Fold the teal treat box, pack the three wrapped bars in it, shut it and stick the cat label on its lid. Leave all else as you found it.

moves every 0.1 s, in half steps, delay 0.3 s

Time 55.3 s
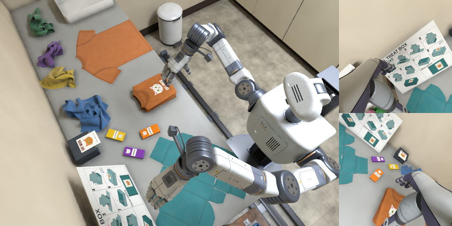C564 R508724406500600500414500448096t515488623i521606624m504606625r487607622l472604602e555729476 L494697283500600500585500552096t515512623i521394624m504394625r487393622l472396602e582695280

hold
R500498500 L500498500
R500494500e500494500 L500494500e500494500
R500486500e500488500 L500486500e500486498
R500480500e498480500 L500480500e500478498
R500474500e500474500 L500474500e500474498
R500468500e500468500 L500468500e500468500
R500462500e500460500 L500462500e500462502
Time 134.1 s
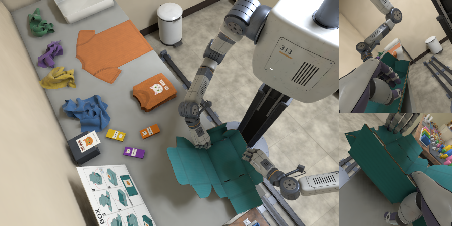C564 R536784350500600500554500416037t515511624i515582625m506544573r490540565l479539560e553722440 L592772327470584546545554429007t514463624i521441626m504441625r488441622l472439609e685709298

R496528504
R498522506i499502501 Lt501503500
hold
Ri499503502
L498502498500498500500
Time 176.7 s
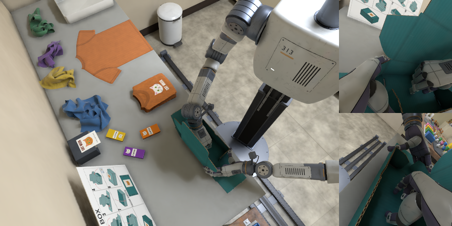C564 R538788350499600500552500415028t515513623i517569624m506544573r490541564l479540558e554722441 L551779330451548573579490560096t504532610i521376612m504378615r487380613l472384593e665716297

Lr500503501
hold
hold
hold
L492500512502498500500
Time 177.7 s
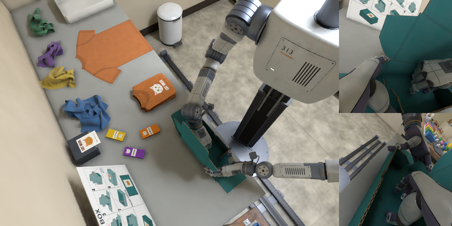C564 R538788350499600500552500415028t515513623i517569624m506544573r490541564l479540558e554722441 L551780330451547573581493559096t510531611i520376612m503378615r486381614l472384593e666717300

Lt500497502
L498504504500500500500t497497502i502501501m501502501
L498502504
hold
hold
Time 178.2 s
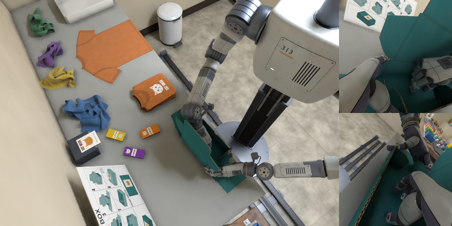C564 R538788350499600500552500415028t515513623i517569624m506544573r490541564l479540558e554722441 L552780330451547574582496557096t512531611i521376612m503377615r487380614l472384593e667719303

R498524504508500488500
R496522502514500476500 Lt499497502i501502501m501503501r502503501
R496522502514500476500
R498520504512500484500
R500520504510500486500
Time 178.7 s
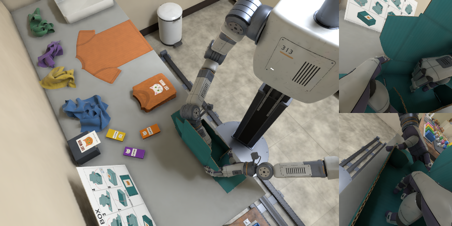C564 R538788350507600505552500415028t515514623i516570624m506544573r490541564l479540558e551722438 L552780330451547573582496557096t511531611i521376612m504377615r487380614l472384593e667719303

R500520504510500486500 Li501503502m501504502
Lt499498501m501505502
Lt498498501i501505503
R504522508496502508500 Lt497497501i501506503m501506502r502503502
R506522508488502518500 L502502504i501507504
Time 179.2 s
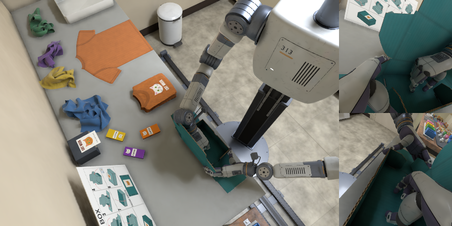C564 R537788350517598512553501415029t515514623i516572624m506544573r490541564l479540558e547723434 L552780329451547573582495557096t511528613i522374611m504377615r488381614l472384593e667718303

R508520510484500522500 L502502502t496495503i501507505m501507504r502504502
R506520508486500520500 Lt497495503i501506504m500507503r502506503
R504520506492500512500 Lt497493503m500508503r502507503
R502522504498500504500 L498502502t497491504i500505503
Lt496490504i500505503m500508503r501507503
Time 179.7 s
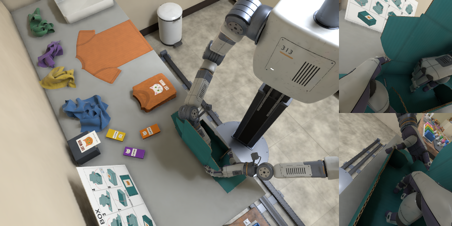C564 R538788350502600501552500415029t515514623i516572624m506544573r490541564l479540558e553722441 L552780329451547573582496558096t508527614i522380615m505380617r489382615l472384593e667719303

Lt496490504i500506503
Lt496489504m500509503r501507503
Lt497489504i500506503r502508503
hold
hold
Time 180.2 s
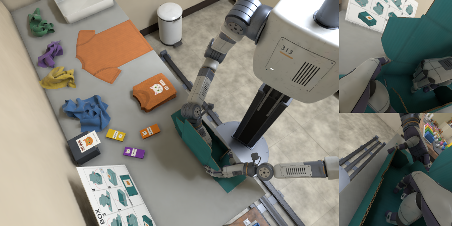C564 R538788350500600500552500415029t515514623i516572624m506544573r490541564l479540558e554721442 L552780329451547573582496558096t508525615i522381616m505381618r489384616l472384593e667718303

R500510504500494500500
R500494504500488500500
R500462506500488500500t500498501i499509501r500500501e488494508 Lr501509503
R494424512500494500500t500498500i500504500m500500501l500499501e488488520
R490408516t500497500i500503500e484486524
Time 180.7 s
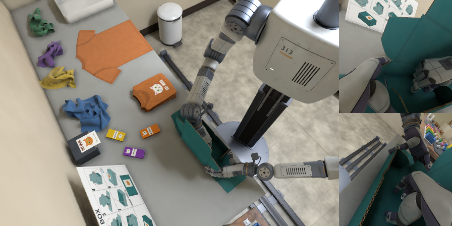C564 R538787351500600500556500417033t515513624i515579625m506544573r490541564l479540558e552721442 L552780329451547573582496557096t508525615i523381616m505381618r489384616l472384593e667719303

R486406512i500503500m500500501r500499501e478486518
R472430496e468494498
R454460475e460504471 L500502500
R445482463e457510455 Lt498490504m500510503
R441490459e457508451
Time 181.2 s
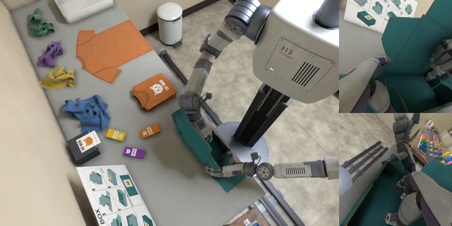C564 R534766353499600499558500419039t515510624i515584625m506544574r490540566l478539559e547718446 L552780330451547574582496557096t508525615i523381616m505381618r489384616l472384593e667719303

R456494469e467506461
R480498486e484502482 Lt507486505i498508503m499503501r498497499
R510488516e506494516 Lt508489504i498507503
R523482534e515490534 Lt506491503
R518488524 Lt502497501i500503502
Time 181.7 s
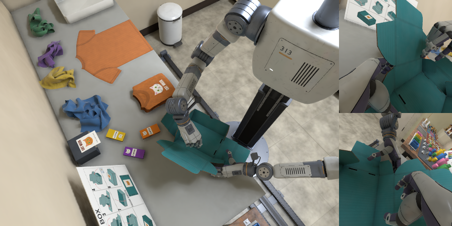C564 R523763345500600500558500419040t515509624i515584625m506544574r490540566l478539559e538720437 L552781329451547574582496557096t508513620i522388619m505391621r490391619l472384593e667719303

Lt501516495i501491497m500494499r500497499l500503503
Li501489496
R500500498 Li501492497
R506494510 Li500499500
R514488524 L500500500
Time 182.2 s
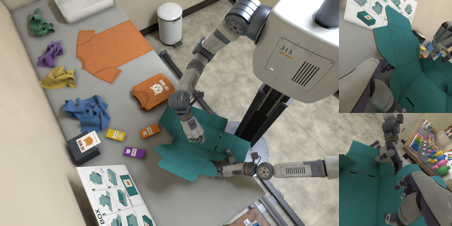C564 R526760349500600500558500418040t515509624i515584625m506544574r490540566l478539559e540719441 L552780330451547574582496557096t515517620i521386619m504386620r488385617l472386595e667719303

R527476544
R537464561t500497500i500503500 Lt500501500i500498498m500496498r500497498l500497497
R517470570494498498500e527464572 Lt500506497i500494495m500493496r500494495l500495495
R483480570484498496500e525460570 L500500500t499506497m500494496l500496496
R459488569478500494500e523456566
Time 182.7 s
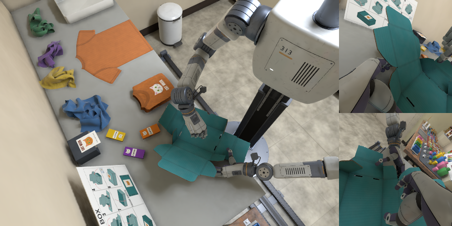C564 R531755358500600500558500418041t515509624i515585625m506544574r490540566l478539559e543715451 L552780329451547574582496557096t515522618i521384619m504384620r488383616l472387596e667719303

R455490567476500494500e523458556 Lt498502498l499497497
R455490567478498496500e525464546 Lt500501498r500499500
R459488565478498496500
R473492544486500496500
R490498518494500498500
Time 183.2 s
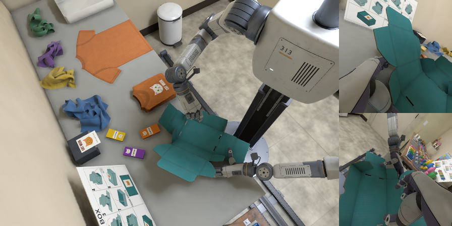C564 R522750376504598481559482421044t515507624i515587625m506544574r490540566l478539559e550704468 L552780329451547574582496557096t514528614i521379614m504378616r488378611l472385594e667719303

hold
R500502498
hold
hold
R500500500
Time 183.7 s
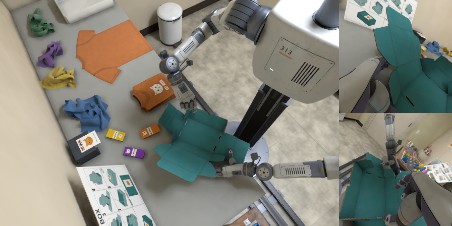C564 R519749381506596474558475423044t515507624i515587625m506544574r490540566l478539559e552702470 L552781329451547574582496557096t514527614i521379614m504378616r488377612l472385594e667719303

L502498502
hold
hold
R510514482508486504500t500503500i500498500
R521528464516472508500t500505500i500496500
R523532458518468508500t500512500i500489500m500500498r500501498l501501498
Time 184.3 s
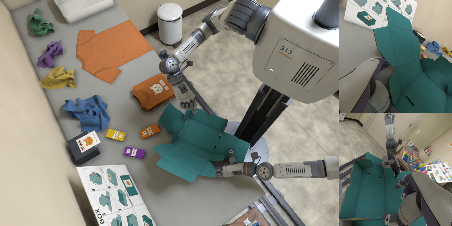C564 R519749381506596474558476423044t515507624i515587625m506544574r490540566l478539559e552702470 L552780330451547574582496557096t514527614i521379614m504378616r488377612l472385594e667719303

R525532458518466508500t500500501i500499500m500500501r500501500l501500500
R525534458518466508500t500497500m500500501r500500501l500500501
R525542460518468508500m500500501
R521560466514472506500
R516580474510480506500e493534446
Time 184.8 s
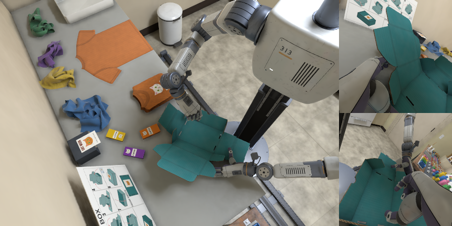C564 R525758371504600491580492440037t515511625i515583625m506544574r490540566l479539559e536706460 L552780330451547574582496557096t514527614i521379614m504378616r488377612l472385594e667719303

R510594486506490504500e513530460
R504594496e518522470
R502576502e514516480
R500554502498500500500e510512486
R500542500
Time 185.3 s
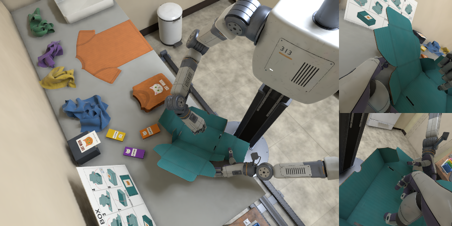C564 R528779366500600501588500453039t515509624i515584625m506544574r490540566l478539560e534714447 L552780329451547574582496557096t514527614i521379614m504378616r488377612l472385594e667718303

R500536500 L504498498500502500500
R500524502 L522498486502508494500
L538498473506516490500
Ri499502501 L543494463508520486500
Rt499502501i500503501 L541490461508524484500l499497497
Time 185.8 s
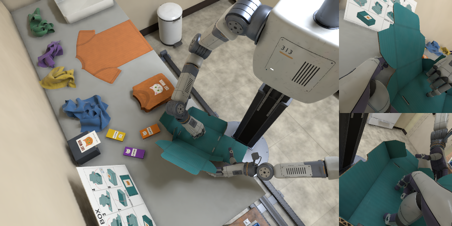C564 R529787366500600499588499453040t515508624i515583625m506544574r490540566l478539560e535716444 L555780329454547575583494555096t514527614i521378614m504378616r488377612l472385594e668717300

Rt499503501 L535486457508526482500
Ri500504501 L529482456510528482500
L523480454510528482500l499497497e467450439
Rt498504500i499505500 L523480454510530480500
L523480454510530480500
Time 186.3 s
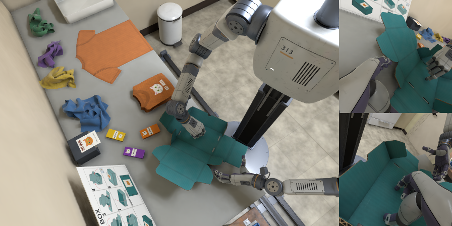C564 R529787366500600499588499453040t516508624i515582626m506544574r490540566l478539560e535716445 L567777319478545586591479535096t514527614i521378614m504378616r488377612l472385594e666704282

Ri499505500 L521482458510526482500l499497497
Ri499505500 L512488474506516488500
L502496490
L498502498500502500500
Ri499506500
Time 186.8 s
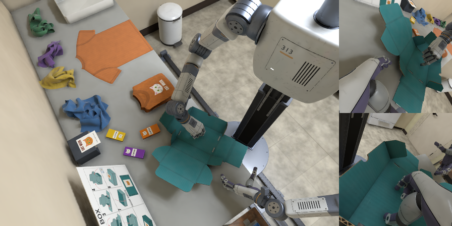C564 R528787366500600499589500453040t515509624i515583625m506544574r490540566l478539560e535716445 L574771309505539592592462511096t514527614i521378614m504378616r488377612l472384594e658695272

hold
L496500498
Rt498504500
L494500496
hold
Ri500506500 L494502496
hold
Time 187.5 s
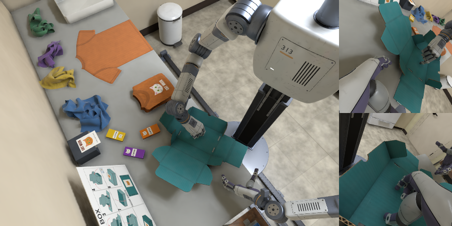C564 R528787366500600499589500453039t515509624i515584625m506544574r490540566l478539560e535716445 L574771309506539592592463510096t514527614i521378614m504378616r488377612l472384594e658695272

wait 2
Lt501501500i500501501m500501500
Lt501498502i498504504m499514503r500507503
Lt501493505i496509507m500551496r499537506l501516509
Ri499506500 Lt499488508i495513508m501567476r501573483l504551510
Lt499488507i496512506m502556457r502568458l507573484
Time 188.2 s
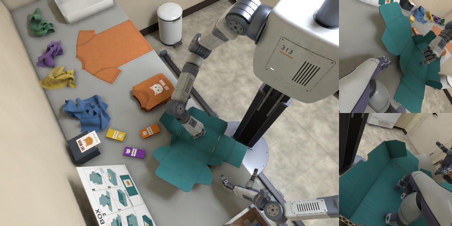C564 R528787366500600499588500453039t515510624i515584625m506544574r490540566l478539560e535716445 L573772309506539592592463510096t515527615i520379615m504382617r488379612l472384594e658695272

Lt501492504r500538453l505554458
Rt497503500 Li499503501l502523460
Lm501502495r501502493l501503482
Lr501500498
L494514504r501500498l501500498
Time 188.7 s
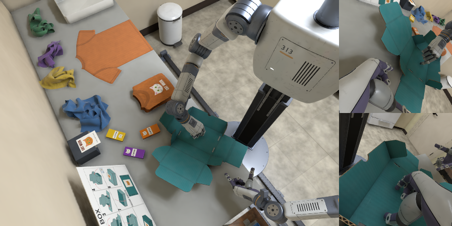C564 R528787366500600499588500453039t515510624i515584625m506544574r490540566l478539560e535716445 L574772309506539592592463510072t515513623i515395624m506456576r489459570l478461566e658695272

Ri500507500 L488540518502504500500m500500499
L484550528r500500498
L482536532500504498500l500500499
L481516534l500500499
Rt498502500 L477500542500500500500e488502502
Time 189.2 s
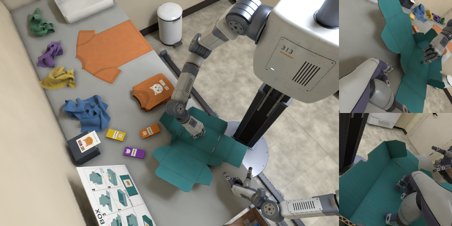C564 R528787366500600499588500453039t515510624i515584625m506544574r490540566l478539560e535716445 L572778312507538592592463508071t516512623i515396624m506456574r490460567l479462561e653700276

Rt498502501 L479488544l500499499e492496494
Rt499502501 L485478538
L489474536
L485478538
L479484538
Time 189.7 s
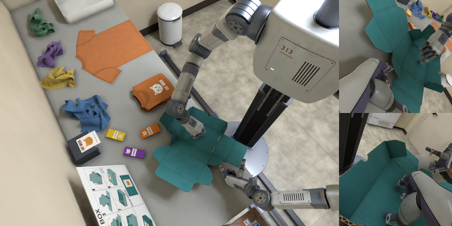C564 R528787366500600500588500453039t515510625i515584625m506544574r490540566l478539560e535716445 L568777323508539592592462508071t516512623i515396624m506456574r490460566l478461560e650701276

Rt499502500i499507500 L471492536i501498499
L464498529
Rt500501500 L458508521i501497499
L456516513i501495498
L456522507i501494498
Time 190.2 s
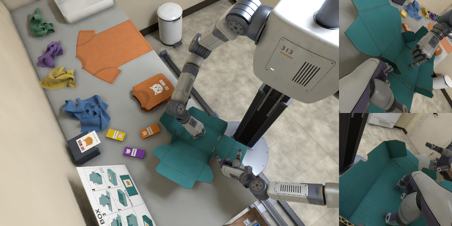C564 R528787366500600500588500453039t516510625i515584625m506544574r490540566l478539560e535716445 L562773332508539592592462508070t516512623i515398625m506456574r490460566l478461560e647700276

L462524503i500494498
L470522500i500493498
Ri498508500 L482516498
Rt501501500 L490508496
L508494494e506488488
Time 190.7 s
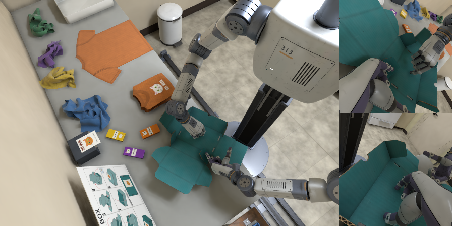C564 R528787366500600499589500454039t516509625i515584625m506544574r490540566l478539560e535716445 L552778335508538592592462508072t516512623i516394624m506456574r490460566l478461560e637705282

L534474489i499497499
Ri499508500 L556462487496500500500
L568468491492502498500i499499500
L568478501488506498500i500502501
L562490517480510498500i500503501
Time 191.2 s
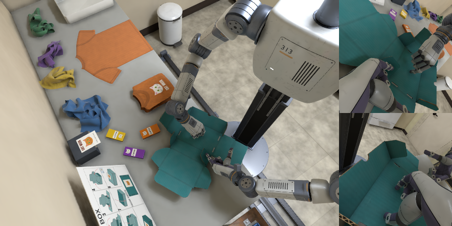C564 R528787366500600499589499454039t516510624i515584626m506544574r490540566l478539560e535716445 L558774333508540591592463509073t516512623i515391622m506456574r490460566l478461560e643701277

Rt502501500 L550508525478510498500i500502501e494456468
L536534521484508498500e484484488
L522544512490506498500
L508528506
Rt502500501
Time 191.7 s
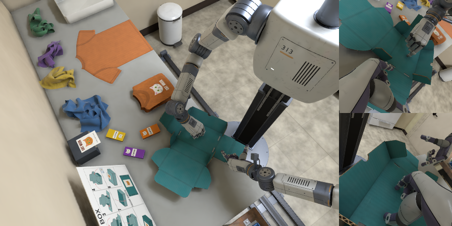C564 R528787366501600499589499454039t516509624i515584626m506544574r490540566l478539560e535716444 L574775337514554583592462509072t516512623i515394624m506456574r490460566l478461560e648691269

hold
Ri498509499
L498508498
L498524498
R500520502i500505500 L498534498
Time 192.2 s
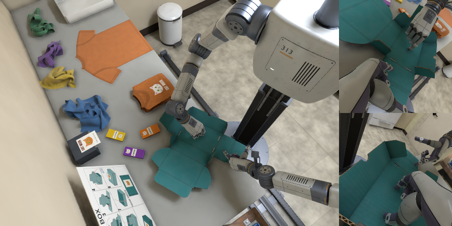C564 R528787366500600499589499454039t516509624i515584626m506544574r490540566l478539560e535716445 L576778338516555582592462508072t516512623i515394624m506456574r490460566l478461560e647692269

R500512502502504498500t500507500i501494500m500500499r500500499l500500499 L498530498
R500506500502508498500t499514499i501486500m500500497r500500497l501500497 L494520494500502500500
R502506498500512500500t500521497i502478498 L494514486500506498500
R502506496500514500500t500517498m500500497r500500497l501501497 L490510476498512498500i497496498
R502506492500520500500t500502500i501492499m500500497r500500497l501501497 L483508462498518498500i497494498
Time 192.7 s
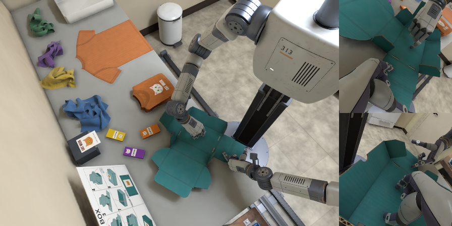C564 R528787366500600501588500452037t516512625i515584625m506544573r490540565l479539558e535716445 L575784337515555582593463507070t516512623i518397625m506456574r490460566l478461560e648697273

R502506488500524500500t499482502i499515501m500500503r500500502l500500502 L475506448498522496500i494493497
R504504484500526500500t499480501i498521501r500501503l500500503 L473506442500524496500i493492497
R506506484500526500500t498480501i499520501 L471506440498526496500i492492496e442496507
R506506484500526500500t498485500i499513500r500500502l500500502 L469508444498526498500i491492496e432496509
R506506484500526500500t499489500 L465506445498524498500i493494497e428496515
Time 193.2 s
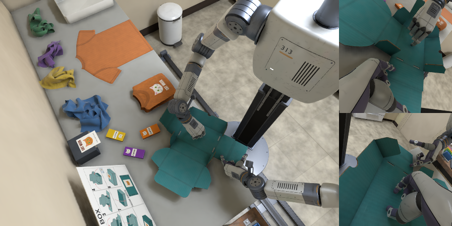C564 R530787363500600500577500437030t516517624i515580625m506543573r490540564l479539558e540717446 L571784328529555578593464491070t516512623i520397625m506456574r490460566l478461560e642699275

R506506484500528500500i500502499 L465506449498524496500
R506506486500526500500t500497500i500499500 L467506451496524496500i493494497
R506504486500522500500t501502500i500498500 L471506460496522496500
R504504486500518500500t501504500i499497500 L476506468496516496500
R502504490500514500500t501506500i499497500 L482506476498510496500i493496497
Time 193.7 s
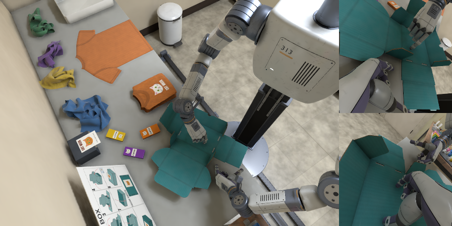C564 R532788359500600500561500421052t514500624i515591625m506544574r490540566l479539560e548718446 L563784314547555569588464469072t516512623i517394624m506456574r490460566l478461560e624698280

R500510494t501507500i499497500 L490506484498506496500i493496497
R500518498502504500500t502508500i500496500 L496506490
R500522500t502509500 L496492490496498496500
R498524502502502500500t502510501i500496501e512504494 L492462484496490496500
Rt502511501i499496501 L486442476498480494500i499497499
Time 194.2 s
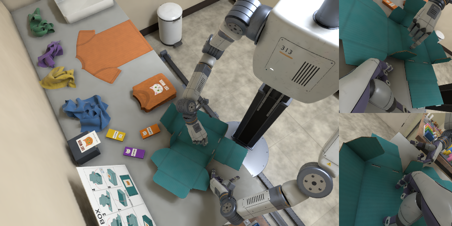C564 R533788357500600499553499415048t514502624i515587625m506544574r490540566l479539560e551719446 L560784310553555564585464461072t516512623i515394624m506456574r490460566l478461560e613699286

Rt502513501i499495501 L484450470502470494500i504500501
Rt502514500 L480468468502464494500i505501501
Rt502516500i499495500 L476476468502462494500e532482470
Rt502517500 L472480468502462494500
Rt502516500i499494500 L470486472502462496500
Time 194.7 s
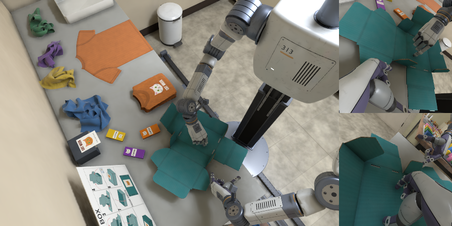C564 R533787357500600499553499415048t514502624i515587625m506544574r490540566l479539560e552719445 L557773304541554574589460479072t516512623i514393623m506456574r490460566l478461560e624692275

Rt502516500i499493501 L466490475502462498500
L462496479502464498500
Ri499493501 L458500481502464500500
Ri499493500 L454504483500462502500
L452508485500462502500
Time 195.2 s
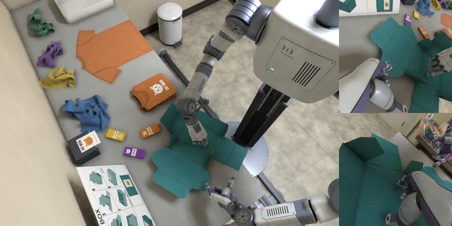C564 R533787357500600499553499415039t515511624i515586626m506544574r490540566l479539560e552720445 L548769298515551584590457510072t516512623i515394623m506456574r490460566l478461560e630690271

Rt501509500i499492500 L452510487502464502500
Ri499492500 L452510489502462502500e496504504
Rt501508500i499492500 L450510489500462502500
Ri500491500 L460508489500470502500
L478504494500484502500
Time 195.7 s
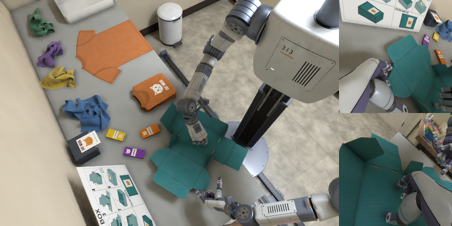C564 R533787357500600500553500415038t515512624i515586626m506544574r490540566l479539560e552720445 L535770294484550585582458540072t516512623i515394623m506456574r490460566l478461560e631692272

Rt501507500
Ri500491499
Rt500507500
Rt500506500i499491499
Ri500492500 L496504500
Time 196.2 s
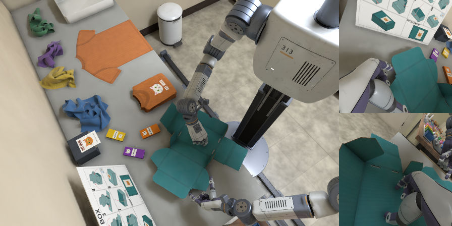C564 R533787356500600500553500415038t516511624i515585625m506544574r490540566l479539560e552720445 L530770293472550582576460551072t516512623i515394623m506456574r490460566l478461560e630693273

Ri500493500 L496506500
Rt500505500 L496506500500500498500
Ri501495501
hold
Rt500504500
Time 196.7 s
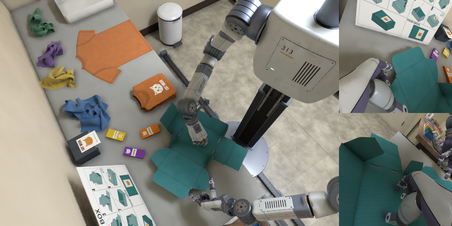C564 R533787356500600500552500415037t516511624i514582625m506544574r490540566l479539560e552720445 L530771293472551582576460551072t516512623i515394623m506456574r490460566l478461560e630693273

Ri500496500
Ri500497500
hold
Rt499503501i500498501
hold
Ri500499501
Rt500502500
Ri501500500
hold
Rt499501500i500501500
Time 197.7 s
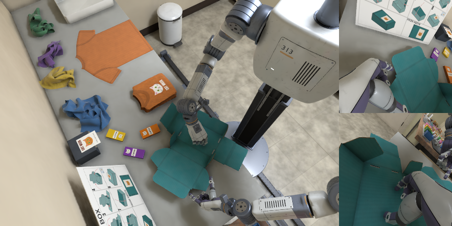C564 R533787356500600499552499415037t517511624i515582626m506544574r490540566l479539560e552720445 L530771293472551582576459551072t516512623i515394623m506456574r490460566l478461560e630693273

Ri500501500
Rt499500500
Ri500502500
hold
Rt498499501i500502500
Ri500503500
Rt498498501
hold
Ri500503501
Rt498497500i500504501
Rt498496500
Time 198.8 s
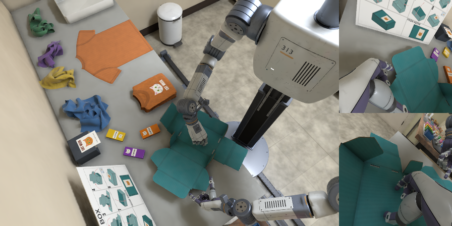C564 R533787356500600500552500415037t516511625i515583625m506544574r490540566l479539560e552720445 L530771293472551582576459551072t516512623i515394623m506456574r490460566l478461560e630693273

Ri500505500
Rt498496500
Rt498495500i500506500
hold
Ri500507500
Rt498494500
hold
Ri500508500
Rt498493500
Rt497493500
Ri499509500
Rt497492500
hold
Rt497491500i500510500
hold
Ri500511500
Rt497490500
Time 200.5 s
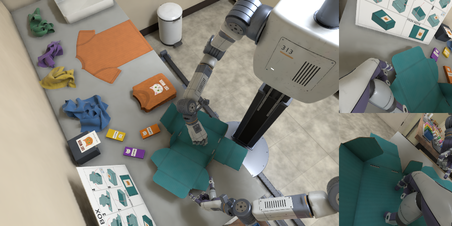C564 R533787356500600500552500415038t516511625i515585626m506544574r490540566l479539560e553720445 L530771293472551582576459551072t516512623i515394623m506456574r490460566l478461560e630693273

Ri500511500
hold
hold
Rt497489499i500510499
hold
Ri500509499
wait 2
Rt498490500i500507500
hold
Ri499506500
Rt499491500i500505500
hold
Ri499504499
Ri499503499
Ri499502499
Rt500492500
Ri499501500
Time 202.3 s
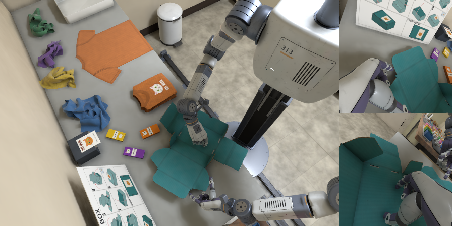C564 R533787356500600500552500415041t516510624i515588625m506544574r490540566l479539560e553720445 L530771293472551582576459551072t516512623i515394623m506456574r490460566l478461560e630693273

Rt501492500i500500501
Ri500499501
Rt501493500
Ri500499500
Ri499498500
Rt501494500
